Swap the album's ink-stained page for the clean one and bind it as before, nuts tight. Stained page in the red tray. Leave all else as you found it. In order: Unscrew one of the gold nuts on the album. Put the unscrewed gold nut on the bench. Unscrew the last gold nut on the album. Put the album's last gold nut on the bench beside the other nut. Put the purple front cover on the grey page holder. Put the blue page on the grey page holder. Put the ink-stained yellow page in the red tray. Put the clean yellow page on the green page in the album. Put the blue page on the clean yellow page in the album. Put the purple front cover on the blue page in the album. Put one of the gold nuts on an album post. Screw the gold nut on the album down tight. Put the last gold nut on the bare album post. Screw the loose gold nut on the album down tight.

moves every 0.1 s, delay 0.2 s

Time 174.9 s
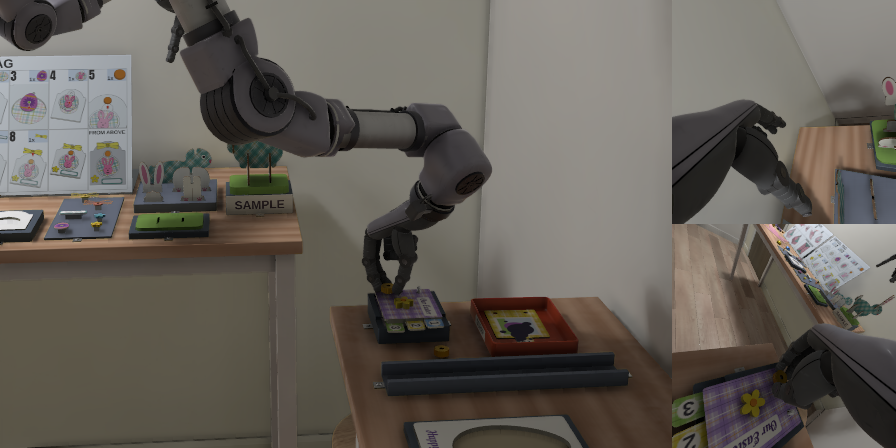C518 R518640608501600499439501579013t515534624i522564626m505560625r489540563l473538556e468564554 L426582782500600500427500431096t515512623i526395624m505394625r484394622l460398603e364554701

R498500500501558500500r500500497l500500498
R498499500501557499500l500501498
R499499501501555499500r500501497l500501498
R499499501501555499500
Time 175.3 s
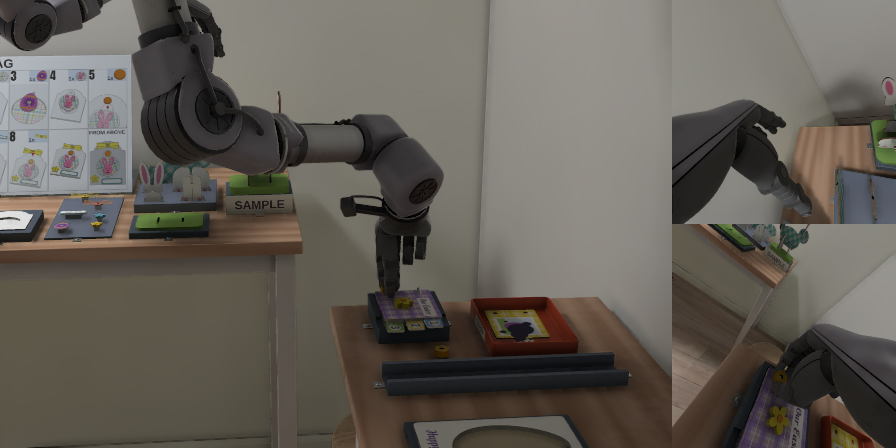C518 R518640608499600499518501598012t515535624i522564626m505560625r489540560l473538554e450566543 L426582782500600500427500431096t515512623i526395624m505394625r484394622l460398603e364554701

R499499501500553499500r500501498l500501498
R499500502500552499500
R500500502500553499500r500501499
R500499502500553498500
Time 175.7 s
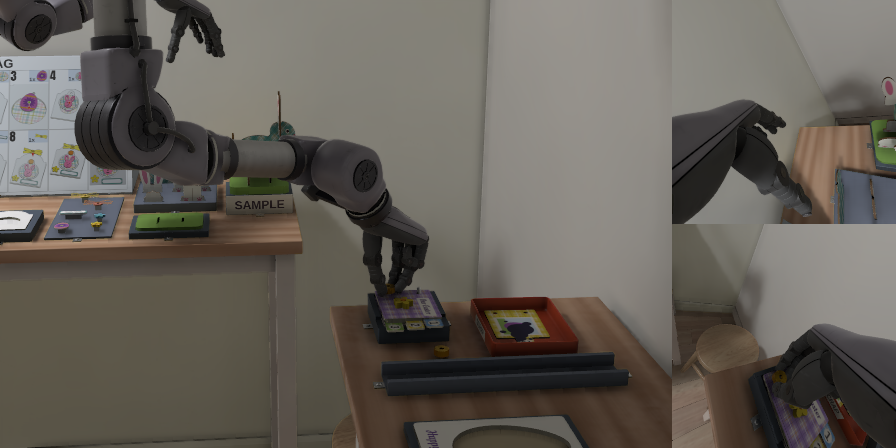C518 R518640608499600499582501557012t515534624i522563626m505559624r488541557l472539552e433569553 L426582782500600500427500431096t515512623i526395624m505394625r484394622l460398603e364554701

R501499502500556498500
R501500503500557499500
R502499502499557499500
R502499502499557499500t502511497i499492498m500498500r500501499l500501500
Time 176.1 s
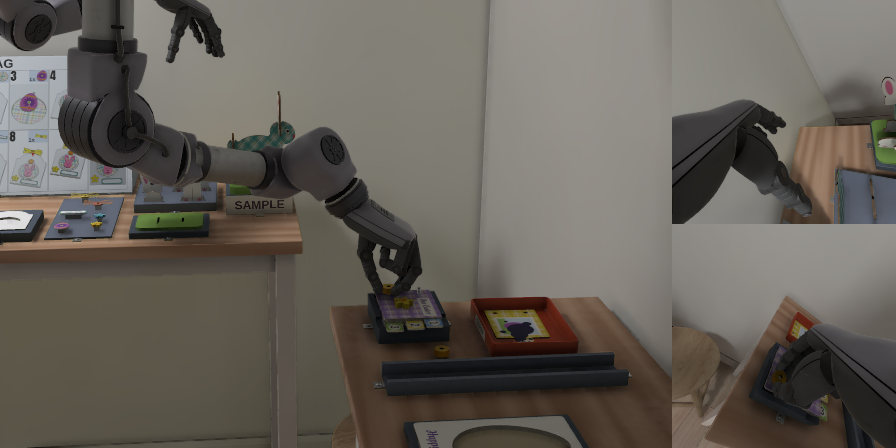C518 R518640609499600500598501481012t515534624i522563625m505559624r488542556l472540551e430571569 L426582782500600500427500431096t515512623i526395624m505394625r484394622l460398603e364554701

R502499501499549500500t501505499i500497500m500499500
R503498501500540500500t501500500i500501500m500500499r500499500l500499500
R502499501500515500500t501500500m500500499r500499501l500499500
R501499501499488500500t501500500i500502500m500501500
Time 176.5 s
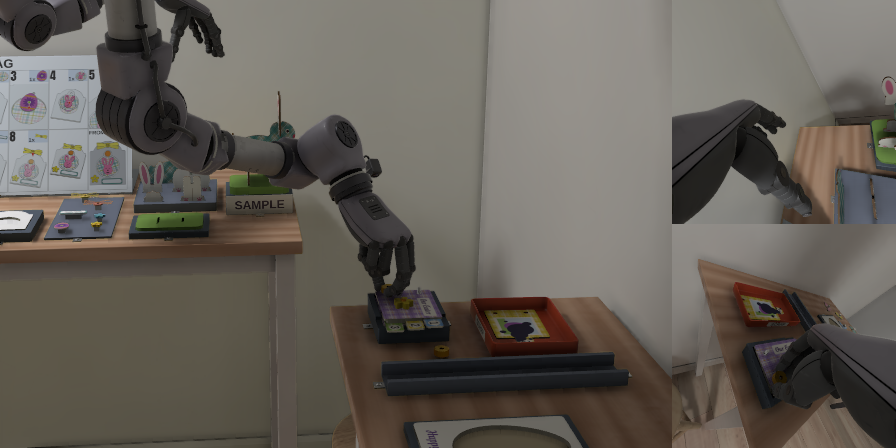C518 R518640609500600500559500419013t514533624i522563626m505559625r488543556l472540551e440570584 L426582782500600500427500431096t515512623i526395624m505394625r484394622l460398603e364554701

R500500499500466500500t501500499i500502500m500501500
R500500499500453500500t500499499i500503500m500502500
R500500499500446500500t500497500i500503500m500504500
R499500499501443500500t500497500i500502500
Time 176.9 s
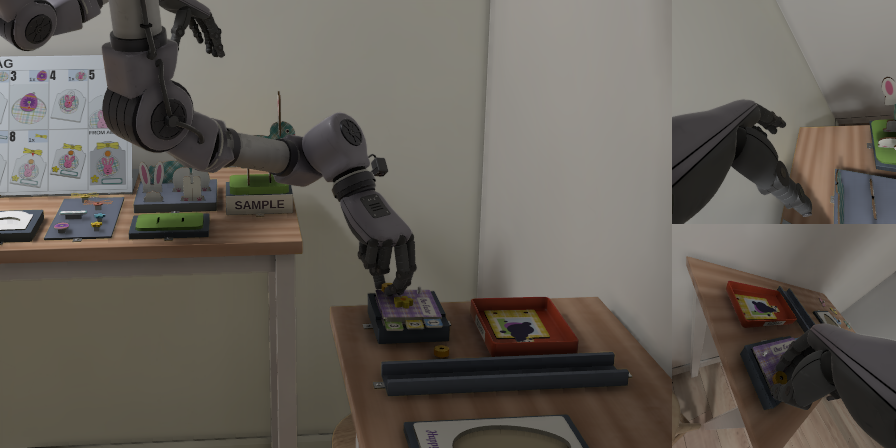C518 R518640609499600500577500436017t515531624i522565626m505561624r488542557l472539551e434571577 L426582782500600500427500431096t515512623i526395624m505394625r484394622l460398603e364554701

R499500499501444499500
R500499499501445499500m500502500r500499504l500499504
R500499499501448500500t500499500r500499505
R501499499501449500500m500502501r500499505l500499505
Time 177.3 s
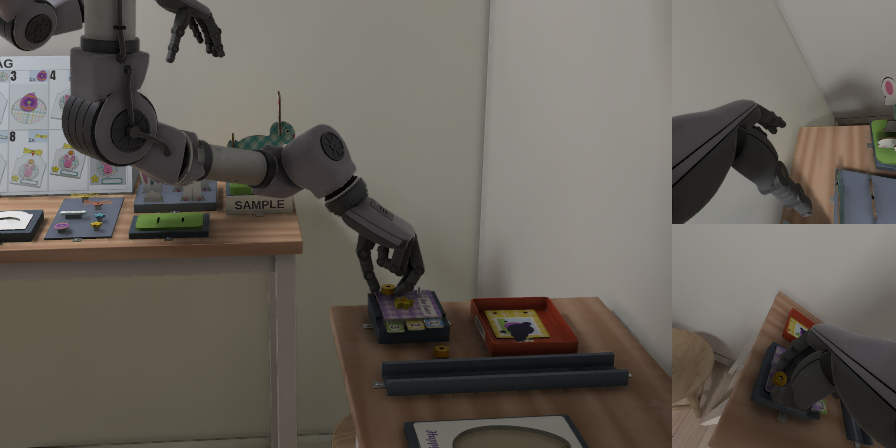C518 R517640609500600499599500512023t514528624i522567625m505565625r488542557l472539551e429570559 L426582781500600500427500431096t515512623i526395624m505394625r484394622l460398603e364554701

R501499499501448501500r500499505l500499505
R501499500501446501500r500499504
R501499500501445501500
R501499500501446501500r500500502
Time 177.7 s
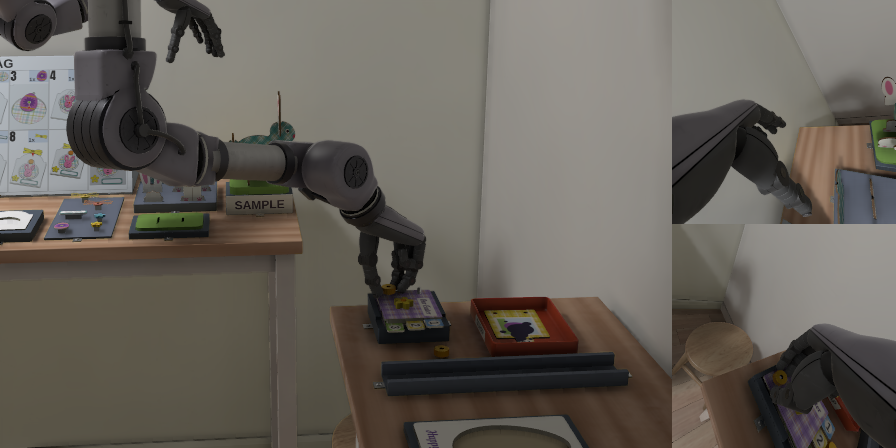C518 R518640608501600498563501578025t514527624i522567625m505567625r489540564l473538558e441568545 L426582782500600500427500431096t515512623i526395624m505394625r484394622l460398603e364554701

R501498501501444502500
R501498501501443502500
R501498501501443502500t501502501i500497500m500497500
R501498501500444502500t501504501i499495500m500495500
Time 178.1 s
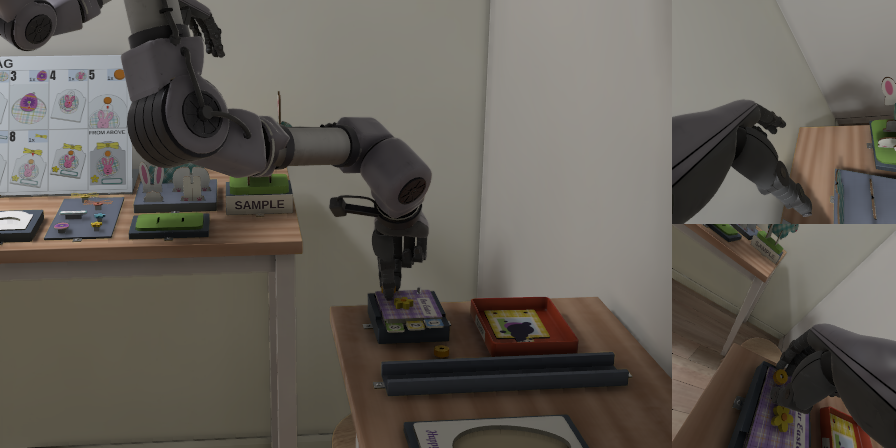C518 R518640608502600499486502599025t514527624i522567625m505567625r489540566l473538559e461565547 L426582781500600500427500431096t515512623i526395624m505394625r484394622l460398603e364554701

R501499501500448502500t500504500i499494500m500494500
R501499501500456502500t500506500i500499500m500499500
R500498500499468501500t500503499i500497499m500499499
R500498500499485501500t501507498i500495498m500497498r500500498l500500499
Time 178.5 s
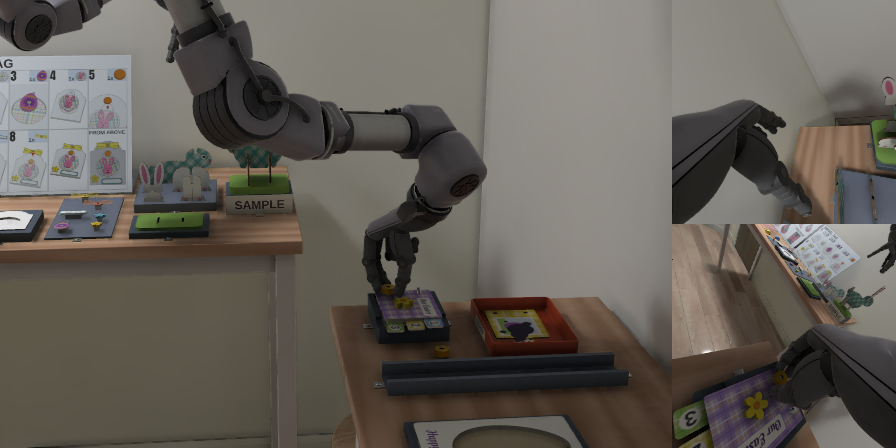C518 R519640608501600501420500560017t515531625i522564626m505562626r489540566l473538559e474563566 L426582782500600500427500431096t515512623i526395624m505394625r484394622l460398603e364554701

Rt501511496i499492497m500494497r500500497l500500497
Rt501513496m500494498
R500500500499500500500i499493498m500494498r500500497
Rr500500497l500500498
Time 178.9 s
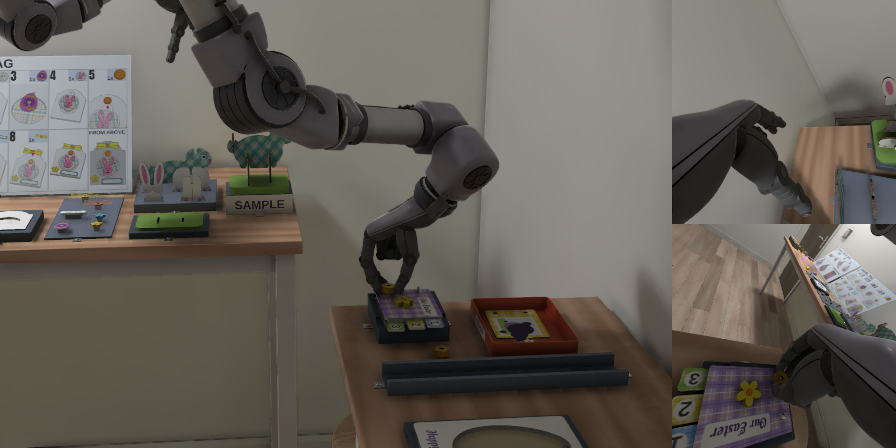C518 R519640608500600501410500543013t515534624i522563625m505562625r489540564l473538557e475562570 L426582782500600500427500431096t515512623i526395624m505394625r484394622l460398603e364554701

Rl500500498
R500500499500505500500m500495498r500500497l500500498
R500500499500517500500l500501498
R500500499500531500500
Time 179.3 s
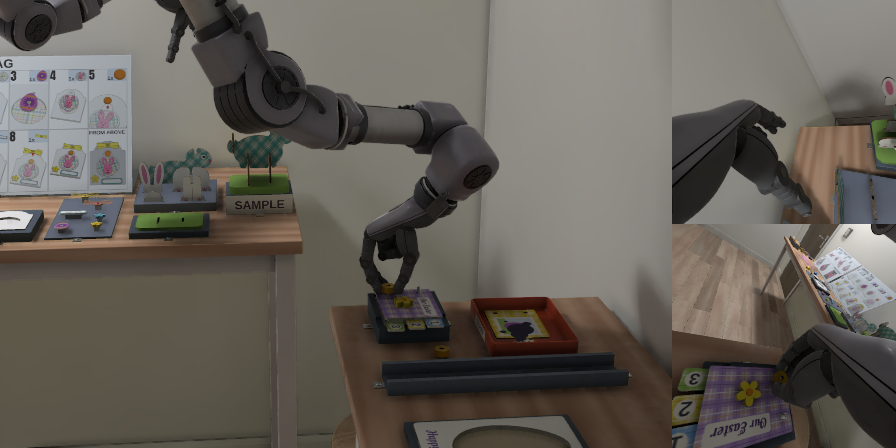C518 R519640609500600500410500543013t515534624i522563625m505561625r489540561l473538555e475562570 L426582782500600500427500431096t515512623i526395624m505394625r484394622l460398603e364554701

R499501499500544500500t502512496r500501497l500501498
R499501499500553499500
R499500499501557499500
R499500500501556499500r500501499l500501499
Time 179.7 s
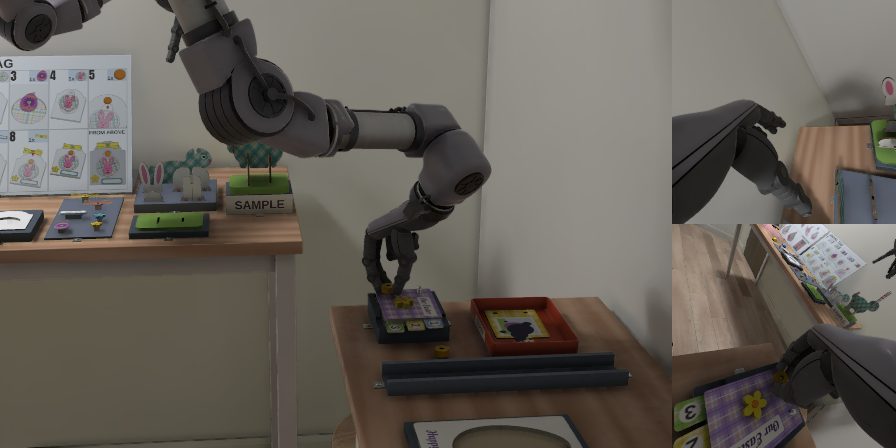C518 R518640608500600499443501582013t515534624i522563625m505561625r488541557l473539552e467564553 L426582782500600500427500431096t515512623i526395624m505394625r484394622l460398603e364554701

R499500500501557500500
R499500501501557499500
R500499501501556499500
R499499501500555498500
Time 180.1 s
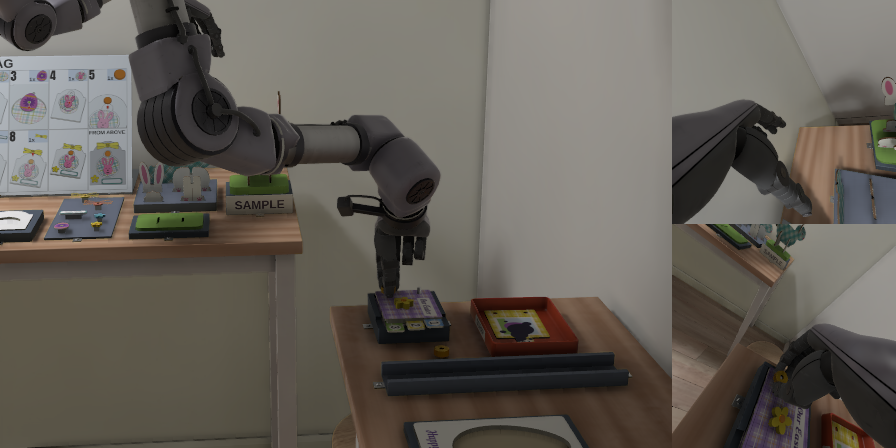C518 R518640608499600499521501598013t515535624i522563625m505561625r488542556l472540551e449566543 L426582782500600500427500431096t515512623i526395624m505394625r484394622l460398603e364554701

R500499501500553498500
R500500502500551499500
R500500502500553499500
R501500502499553499500
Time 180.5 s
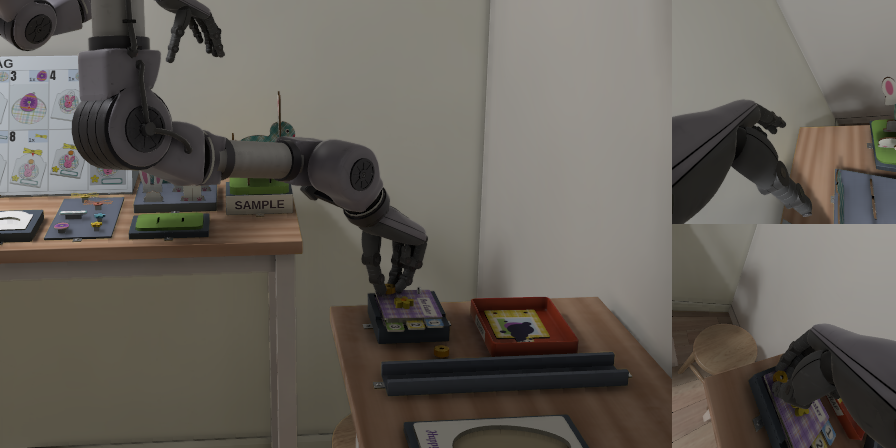C518 R518640608499600500585501553013t515535624i522563625m505561625r488542556l472540551e432570554 L426582782500600500427500431096t515512623i526395624m505394625r484394622l460398603e364554701

R501500501499555499500
R502499501499556499500
R502499501499557499500
R502499501498556499500t501510497i500494499m500497499r500501500
